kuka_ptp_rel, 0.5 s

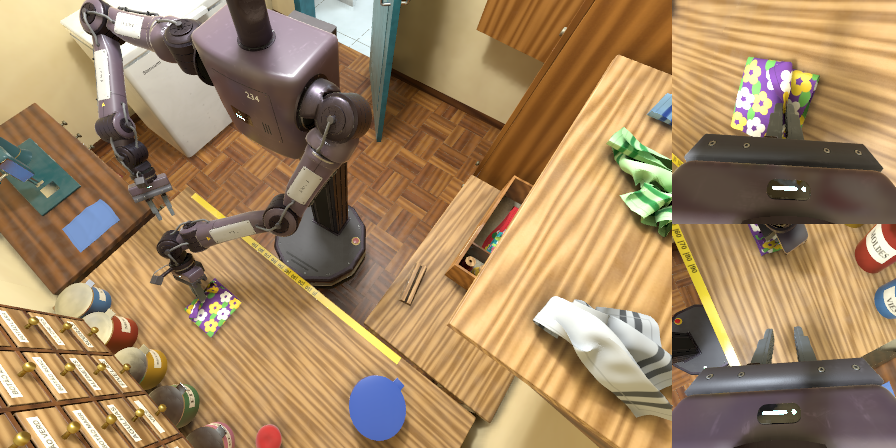R joints 88 86 -119 122 -30 -5 48, 418 -258 981, 37 41 -83, 89 -42 18, 29. L joints 39 -11 -68 47 17 -85 47, 563 -26 873, 39 43 -81, 14 -90 -41, 4. Torso joints 861. Base. Camera 481 486 1879, -33 -25 -91, -54 84 -4

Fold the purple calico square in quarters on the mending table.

L: PTP_REL {A1 0.08, A2 -1.27, A3 0.13, A4 -2.47, A5 -0.26, A6 1.32, A7 0.45}
L: GRIP(0.3)
